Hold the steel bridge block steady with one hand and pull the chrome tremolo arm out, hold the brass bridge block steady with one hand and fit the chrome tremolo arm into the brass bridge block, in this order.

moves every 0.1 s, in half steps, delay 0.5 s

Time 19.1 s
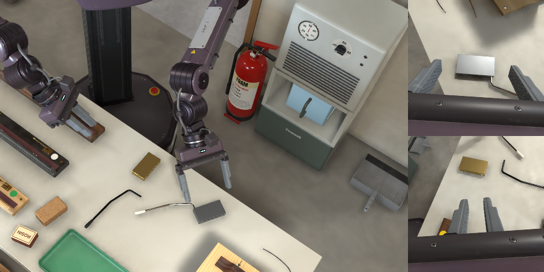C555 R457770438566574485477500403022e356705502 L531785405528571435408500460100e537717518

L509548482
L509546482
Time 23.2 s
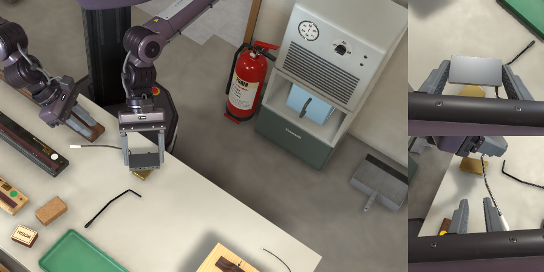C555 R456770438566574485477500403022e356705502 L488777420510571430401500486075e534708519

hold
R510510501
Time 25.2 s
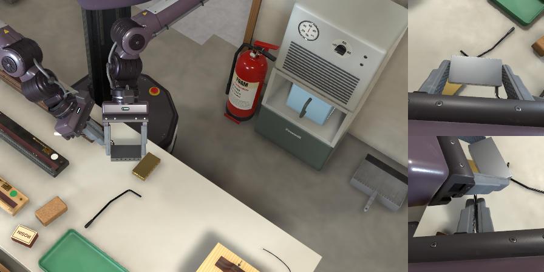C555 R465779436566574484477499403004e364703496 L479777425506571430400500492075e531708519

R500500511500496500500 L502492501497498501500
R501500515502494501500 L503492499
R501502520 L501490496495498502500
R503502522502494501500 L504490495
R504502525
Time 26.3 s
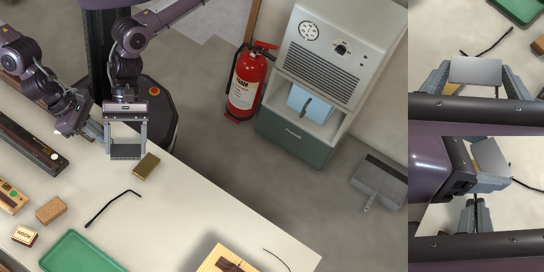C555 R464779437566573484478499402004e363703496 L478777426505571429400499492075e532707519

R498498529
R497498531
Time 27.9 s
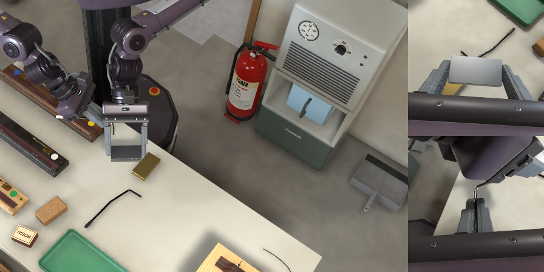C555 R463779449566574484477500403004e357704501 L480777424507571430400500490075e532708519

L591498460498484499500
L591500460498484499500
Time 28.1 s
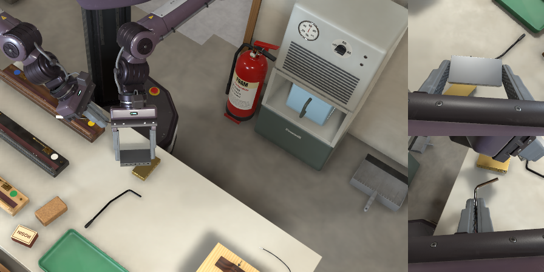C555 R463779449566574484477500403004e357704501 L487777421510571430401500486075e534709519

L586506463500486500500e481522489
L575518467500488500500e475528487
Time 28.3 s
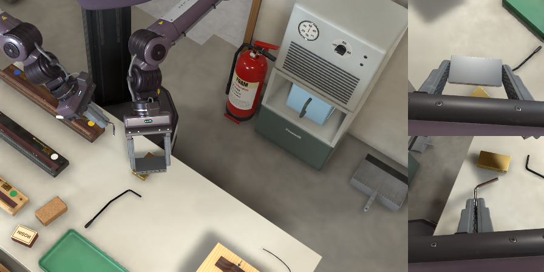C555 R464779449566574484477500403004e357704501 L497777416513571431402500481075e536709520

L562534475498490499500e474540482
L544552484498492499500e474546484
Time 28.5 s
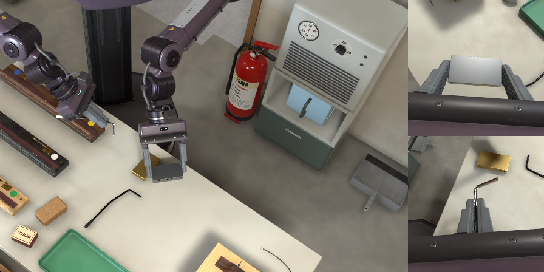C555 R464779449566574484477499403004e357704501 L507777411517571432403499475075e537711519

L526560492
L513560498498498499500
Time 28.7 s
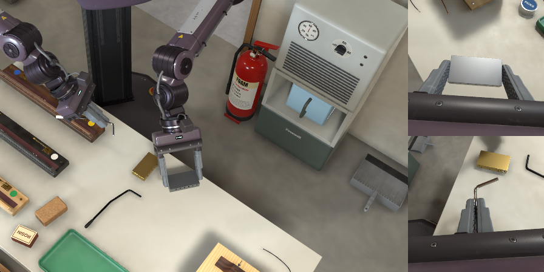C555 R463779449566574484477499403004e357704501 L517778406521571433405500469075e536713519

L510556501
L505538504500498500500
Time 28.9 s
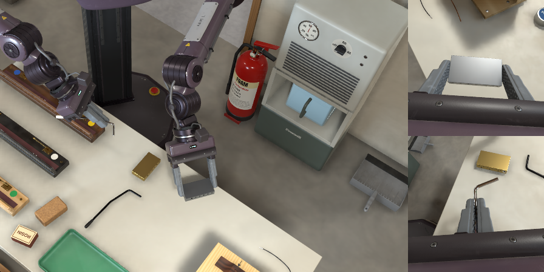C555 R463779449566574484477499403004e357704501 L526780402524571434406500465075e534716518

L502522505
L498508506
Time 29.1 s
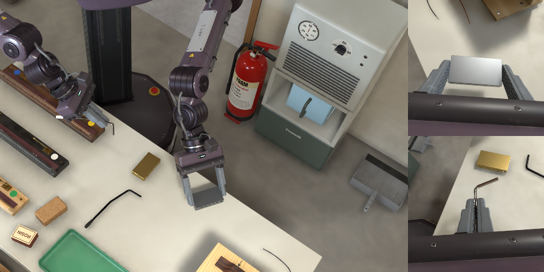C555 R463779449566574484477500403004e357704501 L531786399527571435408500462075e532720516

L500500506
hold
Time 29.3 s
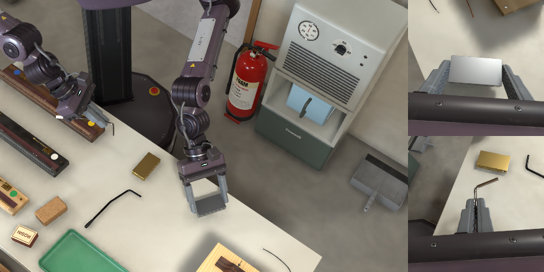C555 R463779449566574484477500403004e357704501 L533793399527571435408500461075e531725516

hold
L501500504500500500519
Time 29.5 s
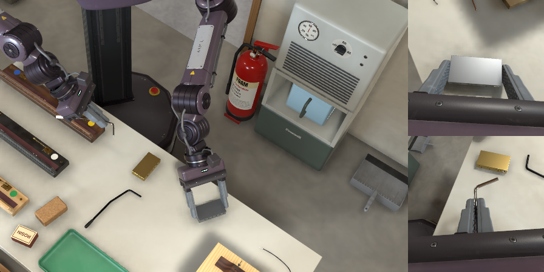C555 R463779449566574484477500403004e357704501 L534798398528571435408500460075e530728515

hold
hold
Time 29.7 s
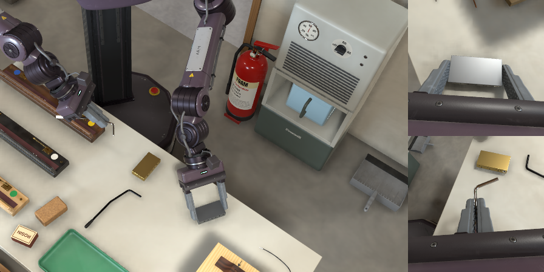C555 R463779449566574484477500403004e357704501 L534799398528571435408500460075e529729515

hold
hold
hold
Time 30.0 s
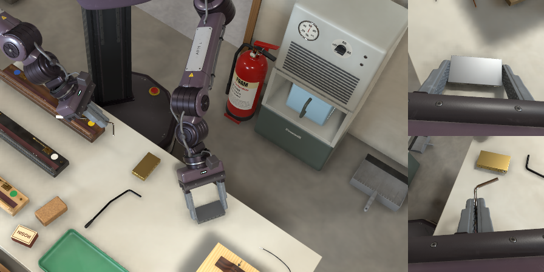C555 R463779449566574484477500403004e357704501 L533799398528571435408500460075e529729515

L501500504
hold
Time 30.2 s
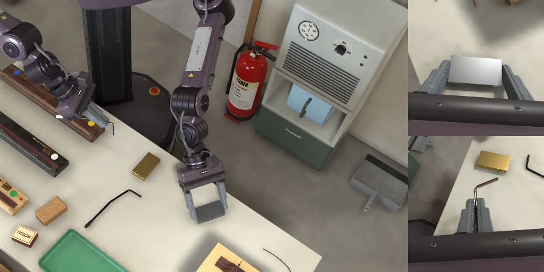C555 R463779449566574484477499403004e357704501 L533799398528571435408500460075e529729515

hold
L500476506
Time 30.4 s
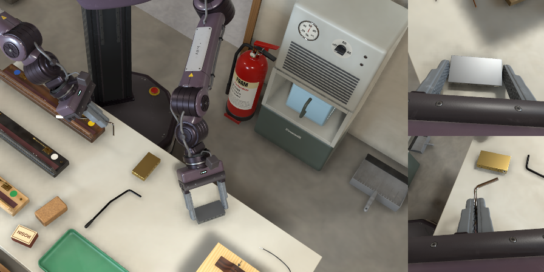C555 R463779449566574484477499403004e357704501 L534799398528571435408500460085e529729515

L497452508502502501500
L490430516504508499500
L476426525509516499500
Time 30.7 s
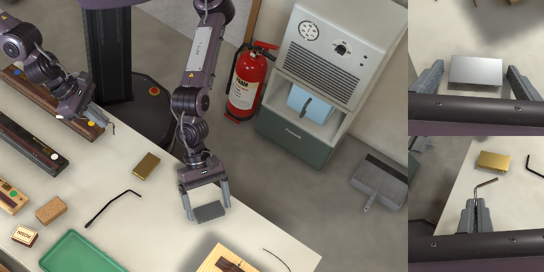C555 R463779449566574484478499403004e357704501 L534799398528571435408500460094e529729515

L466450535513524498500e514454509
L460484541517530500500
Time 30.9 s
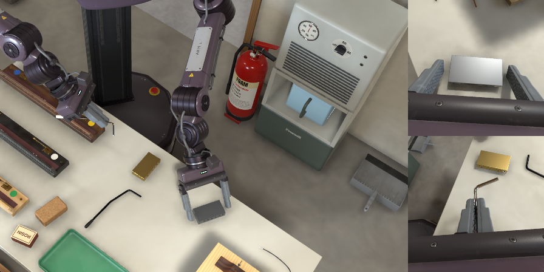C555 R463779449566574484477500403004e357704501 L533799399528571435408500460094e529729515

L455500543519532500500
L455502543517532500500
